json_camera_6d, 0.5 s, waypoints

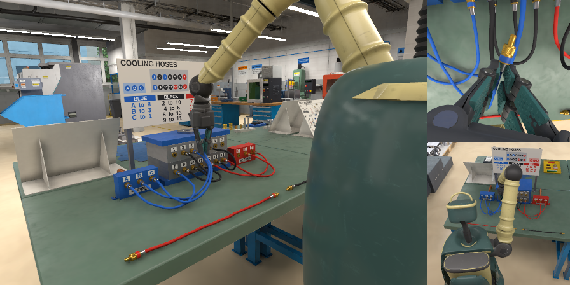R -39 25 978, 3 97 23, 95 -10 29, 9. Base. Camera 391, -3 -98 -21
{"arm": {"position": [-0.039, 0.025, 0.978], "rotation": [-0.306, -0.213, 0.928, 0.952, -0.096, 0.292], "gripper": 0.009}, "base": [0.000, 0.000, 0.000]}

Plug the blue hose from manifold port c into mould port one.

{"arm": {"position": [-0.110, 0.043, 1.000], "rotation": [-0.633, -0.166, 0.756, 0.774, -0.155, 0.614], "gripper": 0.004}, "base": [0.000, 0.000, 0.000]}
